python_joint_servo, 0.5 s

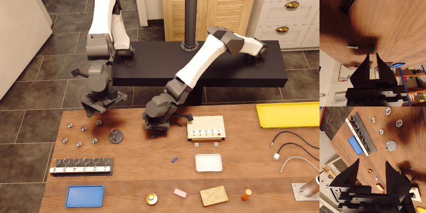R joints 3 5 96 53 98 -57, 440 -339 211, 44 -11 -89, -75 51 -43, 75. L joints 48 51 69 26 78 -19, 427 -136 31, 21 -55 -81, 94 33 2, 20. Camera 937 -18 1008, -54 -10 -83, -6 100 -7
right.servo_j([0.052, 0.087, 1.677, 0.923, 1.703, -0.990])
right.gripper.move(0.075)
left.servo_j([0.832, 0.891, 1.202, 0.456, 1.354, -0.337])
left.gripper.move(0.020)

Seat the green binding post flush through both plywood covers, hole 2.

left.servo_j([0.832, 0.914, 1.200, 0.456, 1.378, -0.337])
